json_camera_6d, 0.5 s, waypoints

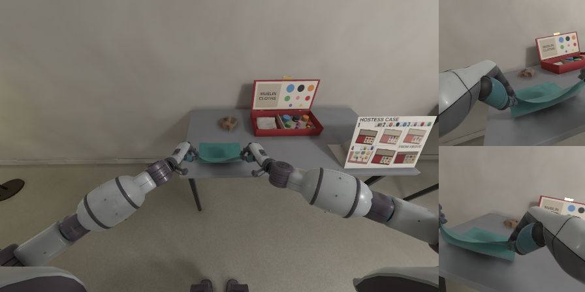R 128 53 794, -43 25 87, 0 -96 28, 0, tips 21 50 154, 25 67 156, 9 56 79. L -125 50 795, 43 26 86, 2 96 -29, 0, tips 20 -46 155, 25 -63 155, 9 -56 78. Base. Head 0 48. Camera 733, 0 -67 -74
{"right": {"position": [0.128, 0.053, 0.794], "rotation": [-0.902, -0.121, -0.414, 0.002, -0.961, 0.277], "gripper": 0.000, "thumb": [0.021, 0.050, 0.154], "index": [0.025, 0.067, 0.156], "middle": [0.009, 0.056, 0.079]}, "left": {"position": [-0.125, 0.050, 0.795], "rotation": [0.900, -0.145, -0.410, 0.020, 0.956, -0.294], "gripper": 0.000, "thumb": [0.020, -0.046, 0.155], "index": [0.025, -0.063, 0.155], "middle": [0.009, -0.056, 0.078]}, "base": [0.000, 0.000, 0.000], "head": [0.000, 0.837]}

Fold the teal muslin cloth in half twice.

{"right": {"position": [0.129, 0.014, 0.805], "rotation": [-0.903, -0.196, -0.381, -0.006, -0.884, 0.468], "gripper": 0.000, "thumb": [0.022, 0.065, 0.149], "index": [0.027, 0.052, 0.151], "middle": [0.009, 0.056, 0.079]}, "left": {"position": [-0.126, 0.011, 0.807], "rotation": [0.900, -0.226, -0.373, 0.019, 0.875, -0.484], "gripper": 0.000, "thumb": [0.023, -0.066, 0.149], "index": [0.028, -0.050, 0.150], "middle": [0.009, -0.056, 0.078]}, "base": [0.000, 0.000, 0.000], "head": [0.002, 0.836]}
